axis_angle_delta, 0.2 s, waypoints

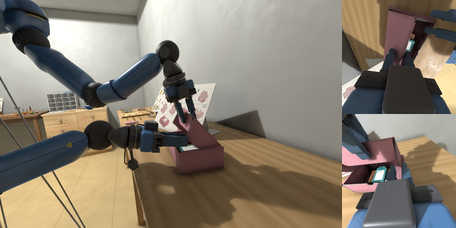R 584 -164 107, 98 1 -21, 2 -100 2, 20. L 637 -79 153, 26 0 -97, -97 1 -26, 29. Base. Camera 458 -576 264, 23 96 -18, 97 -24 -7

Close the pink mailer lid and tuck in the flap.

right position: -2.4 -1.2 0.8
left position: 0.0 0.0 -0.2; rotation: -0.32 0.63 0.71 0.4; gripper: 2.8
base: 0.0 0.0 0.0
